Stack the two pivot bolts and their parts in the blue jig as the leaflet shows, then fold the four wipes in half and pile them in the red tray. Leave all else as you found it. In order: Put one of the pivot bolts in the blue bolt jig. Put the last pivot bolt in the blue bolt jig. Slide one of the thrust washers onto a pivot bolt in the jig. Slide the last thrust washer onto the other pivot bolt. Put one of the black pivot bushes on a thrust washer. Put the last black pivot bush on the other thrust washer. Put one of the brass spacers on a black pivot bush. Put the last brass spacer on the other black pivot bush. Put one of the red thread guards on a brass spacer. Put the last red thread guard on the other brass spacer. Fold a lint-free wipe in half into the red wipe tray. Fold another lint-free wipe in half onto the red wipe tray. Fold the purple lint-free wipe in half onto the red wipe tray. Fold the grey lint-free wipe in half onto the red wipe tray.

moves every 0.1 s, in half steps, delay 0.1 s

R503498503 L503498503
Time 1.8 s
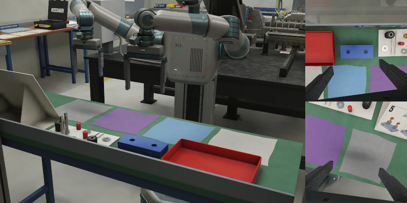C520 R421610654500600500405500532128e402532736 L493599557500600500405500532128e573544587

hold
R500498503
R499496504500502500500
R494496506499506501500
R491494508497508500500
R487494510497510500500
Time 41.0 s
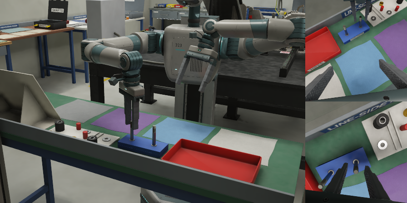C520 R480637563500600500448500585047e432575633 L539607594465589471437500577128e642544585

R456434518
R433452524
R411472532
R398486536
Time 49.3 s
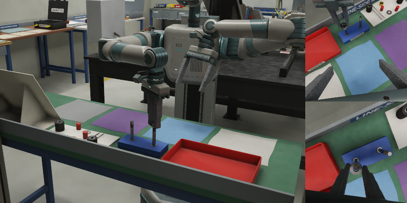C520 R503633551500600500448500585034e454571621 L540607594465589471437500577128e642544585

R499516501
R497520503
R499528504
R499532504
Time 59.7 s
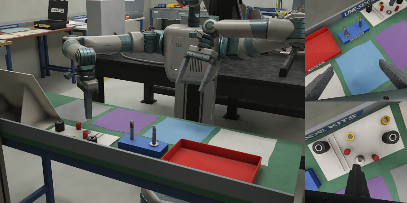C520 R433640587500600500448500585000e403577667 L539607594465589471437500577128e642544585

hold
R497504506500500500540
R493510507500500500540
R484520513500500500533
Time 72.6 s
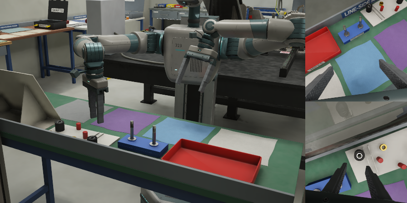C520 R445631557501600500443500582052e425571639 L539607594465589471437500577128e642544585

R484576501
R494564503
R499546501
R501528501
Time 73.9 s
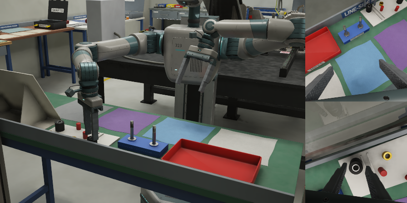C520 R441648556500600500442500582052e424580640 L539607594465589471437500577128e642544585

R501534504
R500532503
R501526501
R501518501
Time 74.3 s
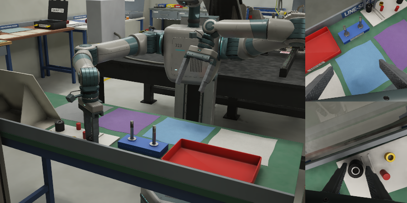C520 R441654556500600500442500582052e424583640 L539607594465589471437500577128e642544585

hold
hold
hold
hold
R501496501500500500460
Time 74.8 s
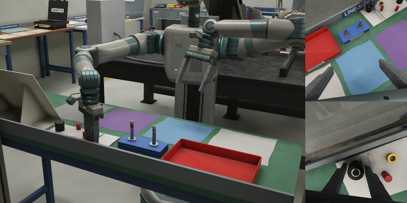C520 R441656556500600500442500582052e424584640 L539607594465589471437500577128e642544585

R501496501500500500460
R501496501500500500460
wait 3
R500498503
hold
hold
R500496503
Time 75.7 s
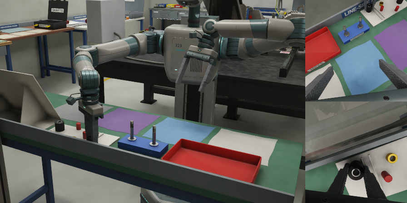C520 R441656556500600500442500582039e424584640 L539607594465589471437500577128e642544585

hold
R501492501
R501490501
R501486501
R503484503
R503478503
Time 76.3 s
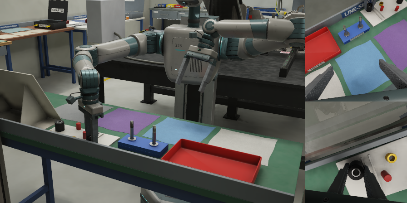C520 R441655556500600500442500582039e424584640 L539607594465589471437500577128e642544585

R500472503
R500462503
R500452503
R501440501
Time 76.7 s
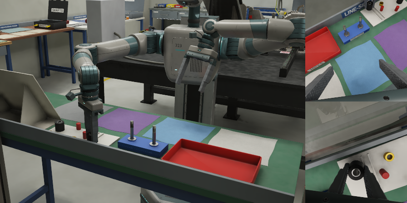C520 R441651556500600500442500582039e423582640 L539607594465589471437500577128e642544585

R504428501
R510418501
R521412502
R540414497
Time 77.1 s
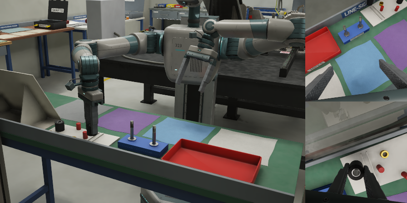C520 R441640556500600500442500582039e424577640 L539607594465589471437500577128e642544585

R558420496501502501500
R575426493501504501500
R586434493
R595446493500504500500
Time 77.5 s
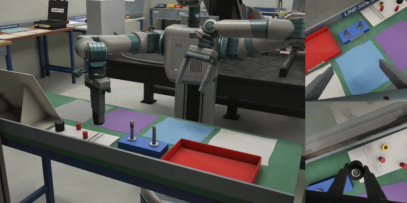C520 R450628555499600500443500582039e427571638 L539607594465589471437500577128e642544585

R599458495500504500500
R605472495
R609484496500504500500
R612494496
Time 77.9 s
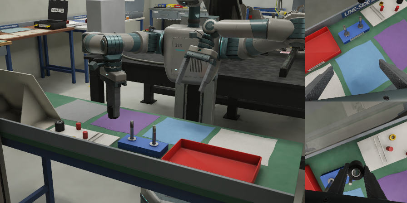C520 R465622554499600500445499584039e434566633 L539607594465589471437500577128e642544585

R612496496500504497500
R612498496
R612498496
R606498496500502500500
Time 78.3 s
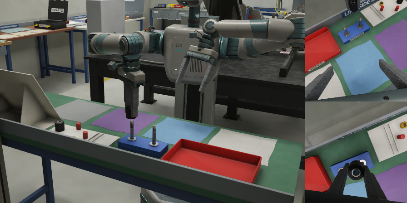C520 R483622553500600500447500585039e442566628 L539607594465589471437500577128e642544585

R599498498
R585500498
R571504498499502499500
R550512499
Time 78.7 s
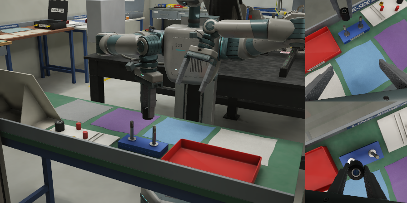C520 R498622552499600501447499585039e451566623 L540607594465589471437500577128e642544585

R530518502
R514520503
R506518503
R501514501
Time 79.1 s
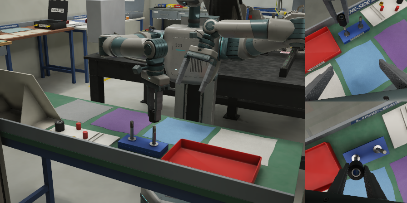C520 R503625552500600500448500585039e454567621 L539607594465589471437500577128e642544585

R500510503
R500506503
hold
hold
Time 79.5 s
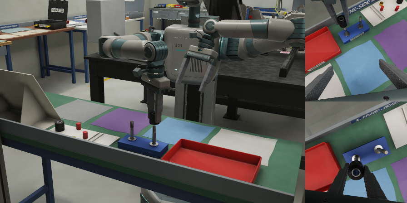C520 R503627551500600500448500585039e454568621 L540607594465589471437500577128e642544585

hold
R497502503
R497506503
R497510503
R499512504
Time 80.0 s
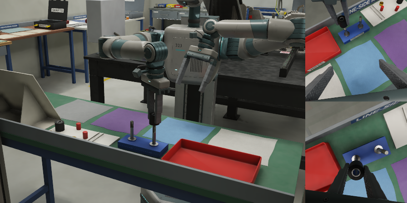C520 R503628551500600500448500585039e454569621 L540607594465589471437500577128e642544585

R499512504
R499512504
R499512501
R499512501
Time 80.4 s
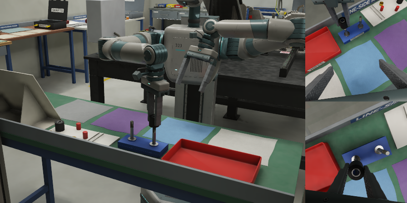C520 R503630552500600500448500585039e454570621 L540607594465589471437500577128e642544585

R499516501
R500520503
R499526504
R499532504
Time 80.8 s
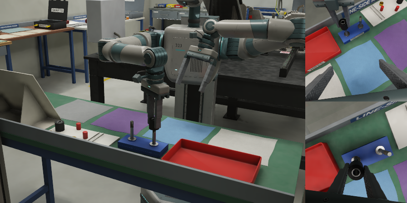C520 R503633551500600500448500585039e453572621 L540607594465589471437500577128e642544585

R499538504e503516497
R500544503e503518497
R500546503e503522497
R499546501e503526497
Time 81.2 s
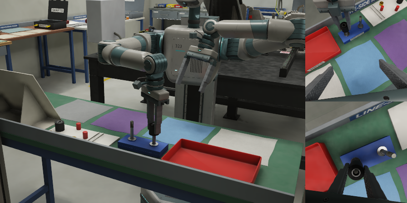C520 R503639552500600500448500585039e453574621 L540607594465589471437500577128e643545585

R497542503
R497534503
R500524503
R500518503
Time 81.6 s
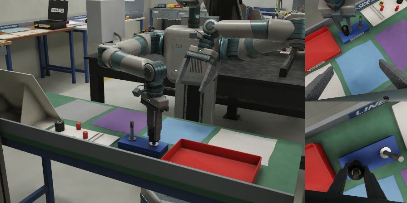C520 R503646551500600500448500585039e453578621 L540607594465589471437500577128e643545585

R500512503
R500508503
hold
R500502503
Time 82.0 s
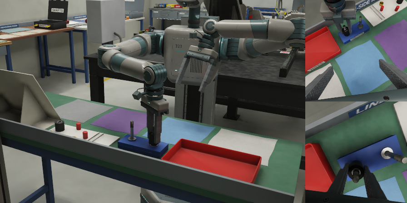C520 R503648551500600500448500585039e453579621 L540607594465589471437500577128e643545585

hold
hold
hold
R497498503500500500513
hold
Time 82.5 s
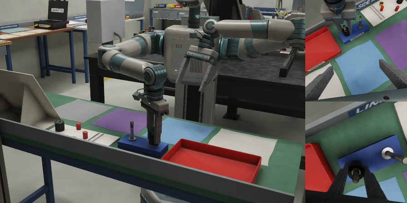C520 R503649552500600500448500585039e453580621 L539607594465589471437500577128e643545585

hold
R500498503
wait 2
R500492503
R500486503
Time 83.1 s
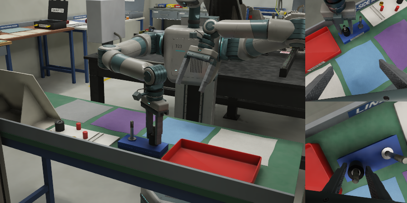C520 R503649552500600500448500585052e453580621 L540607594465589471437500577128e643545585

R500472503
R500460503
R500444503
R499432504
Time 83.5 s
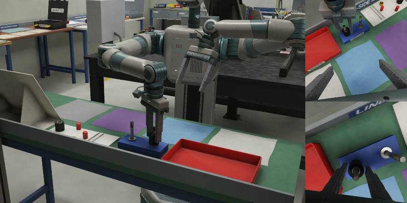C520 R503646552500600500448500585052e453578621 L539607594465589471437500577128e643545585

R496420504
R491414506
R474422514500502500500
R455436522500504500500
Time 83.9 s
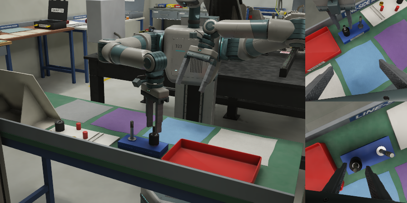C520 R502635552500600500448500585052e453572621 L540607594465589471437500577128e643545585

R428458535499508501500
R406476545500510500500
R392488550500512500500
R387496553500512500500
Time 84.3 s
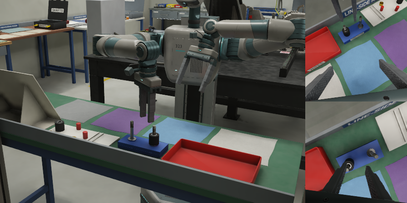C520 R494627556500600499451500587052e445567626 L540607594465589471437500577128e643545585

R385498554501512501500
R385498554501510501500
R385498554501510501500
R387500553500512500500
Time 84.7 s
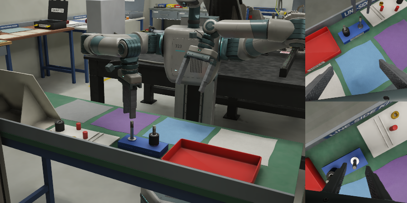C520 R476626563499600500456500590052e430568635 L539607594465589471437500577128e643545585

R387502553500516500500
R385506552500522500500
R384508550500526500500
R385510549500528500500
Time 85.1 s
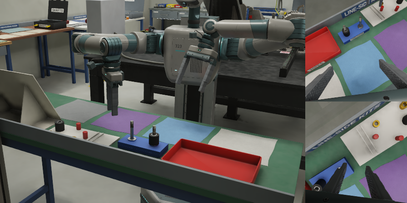C520 R458627571500600499463500593052e418569646 L539607594465589471437500577128e643545585

R385512549500528500500e446508568
R385512549501528501500e450506569
R385512549501528501500e454506568
R385512549500528500500
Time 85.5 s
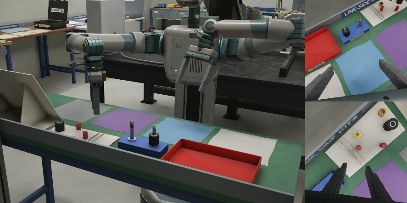C520 R440629578500600499478501597052e409571658 L539607594465589471437500577128e643545585

R385512549500528500500
R385512549500528500500
R388512549500528500500
R392512547501528501500
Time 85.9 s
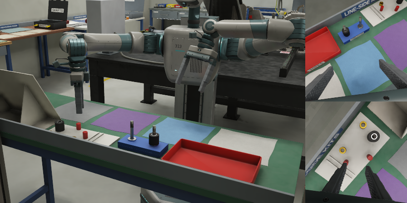C520 R422631586500600499492501600052e402572669 L539607594465589471437500577128e643545585

R402518543501524501500
R414526538501522501500
R432538528
R450548521
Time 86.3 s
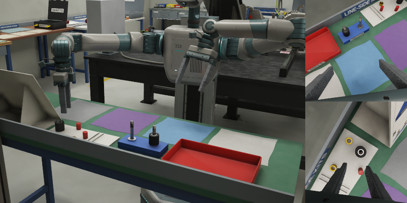C520 R406634592500600500506500600052e398574677 L539607595465589471437500577128e643545585

R469552514
R480548508
R489538506
R493526504
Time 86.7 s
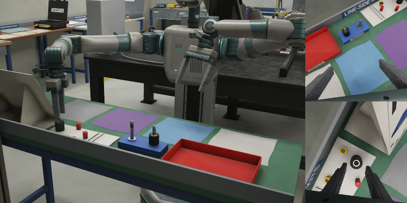C520 R399642595500600500510500600052e396578680 L539607594465589471437500577128e643545585

hold
hold
R500500503
hold
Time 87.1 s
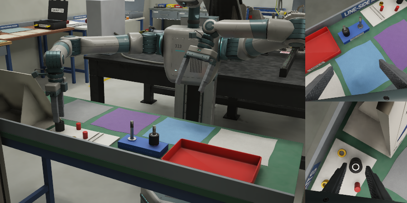C520 R398646595500600500510500600052e396579680 L539607594465589471437500577128e643545585

hold
R503504500
R503510500
R503520500
R503526500499502499500e500508494
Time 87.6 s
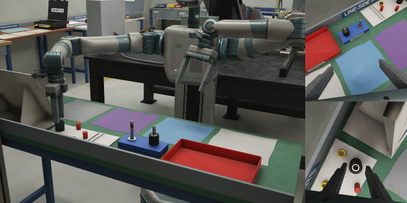C520 R398647595500600500510500600052e396580680 L539607595465589471437500577128e643545585

R503530500e501508496
R503532500
R504528501
R503524500
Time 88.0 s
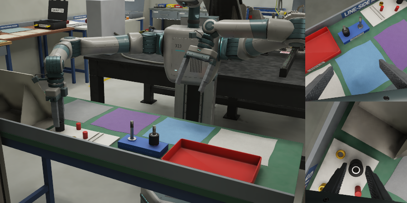C520 R398652595500600500510500599052e396581680 L539607594465589471437500577128e643545585

R503514500
hold
hold
hold
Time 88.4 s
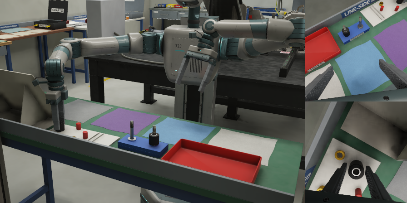C520 R398654595500600500510500599052e396582680 L539607594465589471437500577128e643545585

hold
hold
hold
R504496501
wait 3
R503498500500500500460
R503498500500500500460
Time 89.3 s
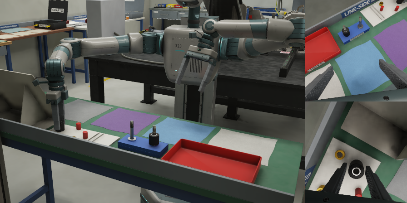C520 R398654595500600500510500599052e396582680 L539607594465589471437500577128e643545585

R503498500500500500460
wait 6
R503496500
R503494500
R501490501
R501486501
R503482503
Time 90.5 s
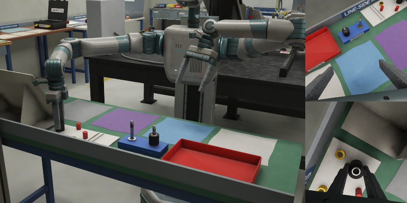C520 R399654594500600500510500599040e396582680 L539607594465589471437500577128e643545585

R503476503
R503472503
R501460501
R501452501
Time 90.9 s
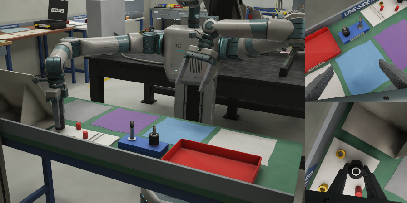C520 R399651595500600500510500599040e396581680 L539607594465589471437500577128e643545585

R504440501
R508432500
R523430494500494500500
R540434486501490501500
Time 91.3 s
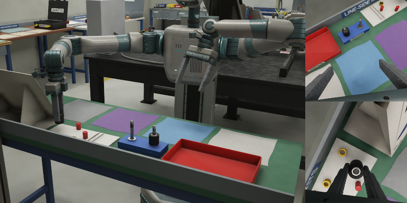C520 R399644595500600500510500599040e396578680 L539607594465589471437500577128e643545585

R564444476500482500500
R582454469501478501500
R595462465500474500500
R599466464500472500500
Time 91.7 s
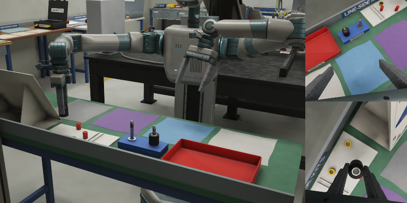C520 R406635592500600500503500600040e398575676 L539607594465589471437500577128e643545585

R602468464500472500500e531480441
R603470462500472500500
R603470462500472500500
R603470462500472500500
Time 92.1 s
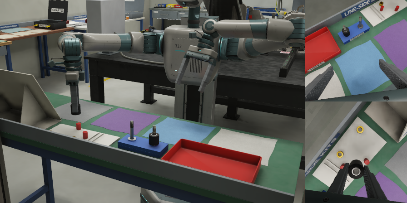C520 R421630586500600500488500599040e402572668 L539607594465589471437500577128e643545585

R603470462499472499500
R603470462499472499500
R603470462499472499500
R603470462500472500500
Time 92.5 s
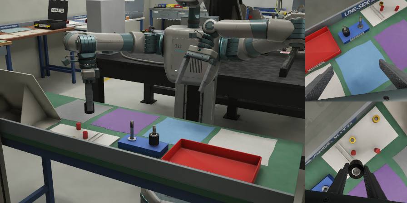C520 R437626579500600500473500596040e408569659 L539607594465589471437500577128e643545585

R603472462500474500500
R603476462500474500500
R605482461500478500500e563484435
R605486461499482501500
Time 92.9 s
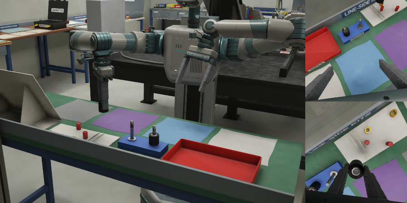C520 R453622573500600500460500591040e416567649 L539607594465589471437500577128e643545585

R602492461499488501500
R599494464499490499500
R589496468499490499500
R579498472499492499500
